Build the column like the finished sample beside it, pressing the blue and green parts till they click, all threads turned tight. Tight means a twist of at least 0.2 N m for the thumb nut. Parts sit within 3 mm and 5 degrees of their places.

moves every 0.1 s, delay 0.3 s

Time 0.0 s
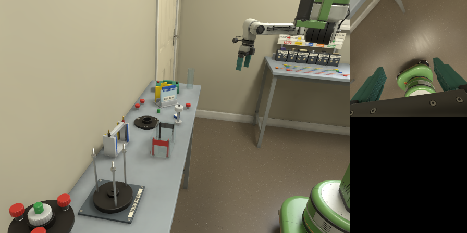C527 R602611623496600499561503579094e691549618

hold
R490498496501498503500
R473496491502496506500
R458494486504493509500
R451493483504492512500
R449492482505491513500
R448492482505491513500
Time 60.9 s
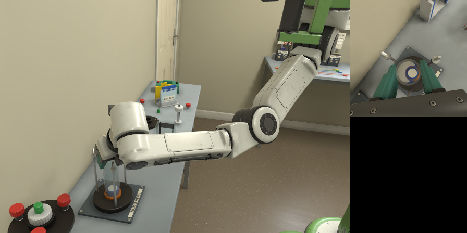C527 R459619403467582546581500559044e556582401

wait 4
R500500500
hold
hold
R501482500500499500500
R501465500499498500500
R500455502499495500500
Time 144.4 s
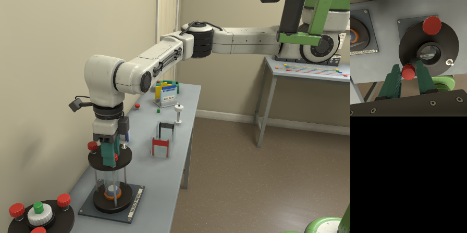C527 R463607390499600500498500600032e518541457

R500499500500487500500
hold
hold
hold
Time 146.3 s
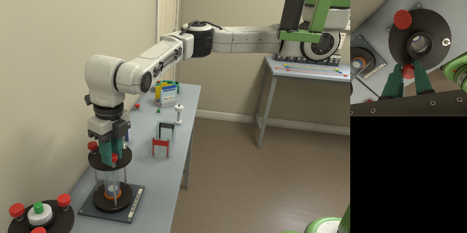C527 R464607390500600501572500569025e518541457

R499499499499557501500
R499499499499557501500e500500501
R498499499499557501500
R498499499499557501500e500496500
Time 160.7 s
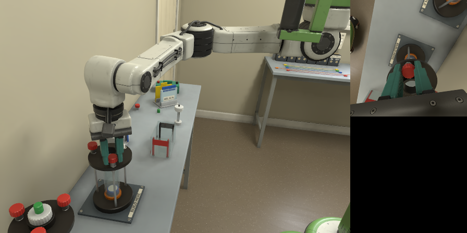C527 R464608390500600500402500480025e518541457

R501500499501462500500e501498500
R501499500501449500500
R500499500500444500500e499498499
R500500500500443500500
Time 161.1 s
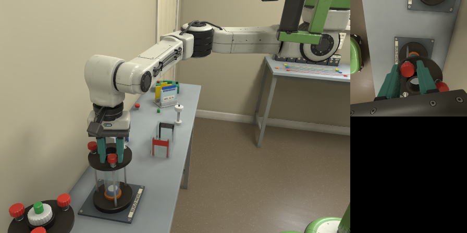C527 R464608390499600500402499480032e518541457

R500500500501443500500
R501500500501443500500e500499500
R500499500500443499500
R500499500500442499500
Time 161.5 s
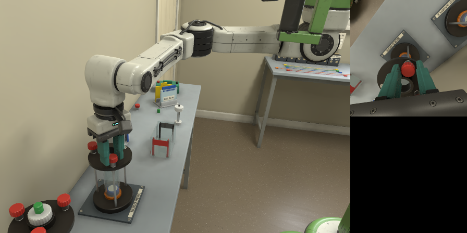C527 R464607390499600500447500415032e518541457

R500500500501442500500e500500499
R501500500501443500500
R501499500500443500500e500498501
R500500500500443500500
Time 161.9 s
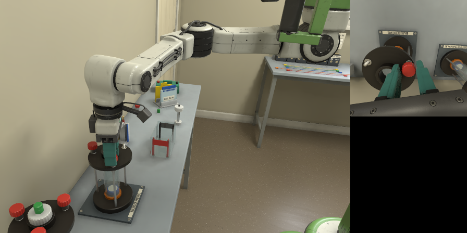C527 R464607390500600500527500404032e518541457

R500499500500443500500
R500500500501443500500e500498499
R500499500501443500500
R500499500501443500500
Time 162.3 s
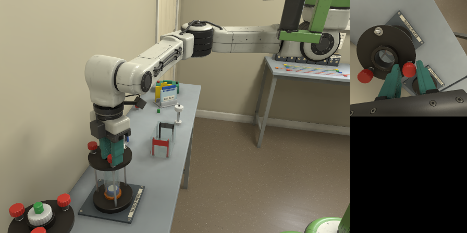C527 R464607390499600500589500455032e518541457

R501500500500443500500e499499500
R500500500500443500500
R500499500500443500500
R500500500501443500500e501501501
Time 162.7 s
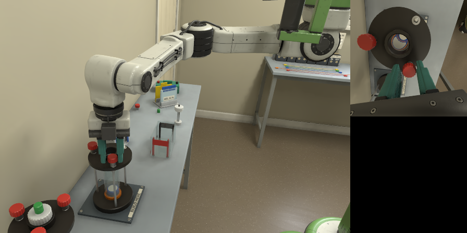C527 R464607390500600501594500535032e518541457

R500500500501443500500
R500499500500443500500e500500501
R501500500500443499500
R500499501501444500486e500498500
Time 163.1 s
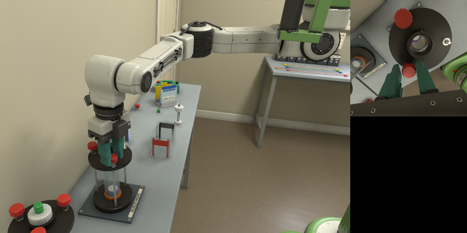C527 R464607390499600500538500593032e518541457

R500499500500454500500
R500499500500469500500
R500500500500494500500
R501500500500518500500e500499500
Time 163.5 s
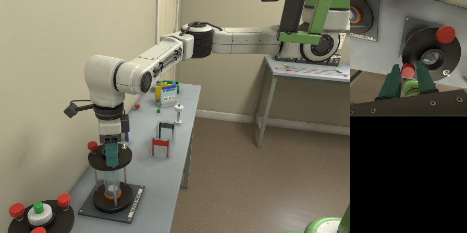C527 R464607390499600501459499591032e518541457

R500500501500540500500
R500500501500553500500e500499500
R500500501500559500492
R500500501500560501500e500498501
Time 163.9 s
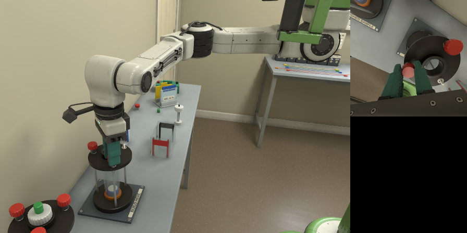C527 R464607390500600500454500589025e518541457

R500500500500560501500
R500500500499560501500e500500502
R500500500499560501500
R500500500499560501500e499500501
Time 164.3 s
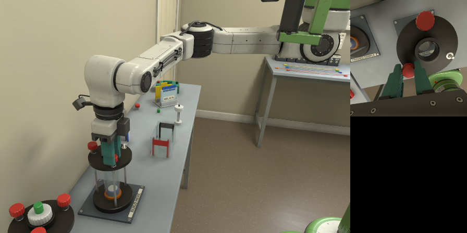C527 R464607390500600501543500590024e518541457

R499499500499560501500
R499499500499560501500e499498500
R499499500499560501500
R499499500499560501500e500497502
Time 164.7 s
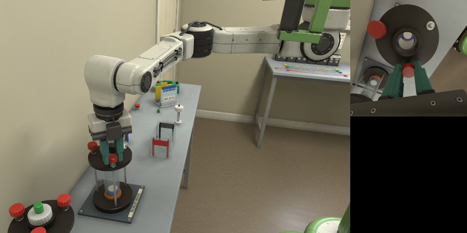C527 R464607390500600501597500526024e518541457

R499499500500560501500
R499499500500560501500
R499499500500560501500e501499502
R499499500500560501500
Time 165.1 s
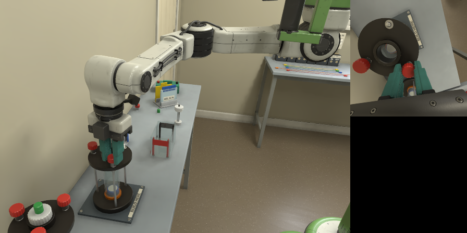C527 R464607390500600500588500452024e518541457

R499499501500560501500e499498500
R498499501500560501500
R498499501500560501500e500499501
R499499501500558501500
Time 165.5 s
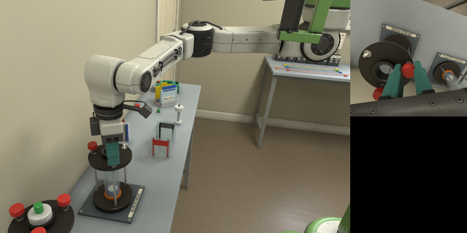C527 R464607390501600500510500400024e518541457

R499499501501548501500
R499499501501536501500e501498501
R499499501500520501500
R499499501500508500500
